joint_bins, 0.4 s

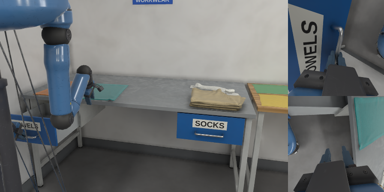R joints -5 -10 135 6 -95 -85, 446 -163 839, 49 14 -86, 87 0 50, 38. L joints -17 -45 109 -32 -24 -47, 281 204 631, 71 1 -70, -70 -1 -71, 12. Torso joints 577. Base. Camera -899 -855 1319, 92 25 -30, 26 -97 0

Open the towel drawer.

128 128 128 128 128 128 104 125 128 128 124 127 133 0 128 128 128 128
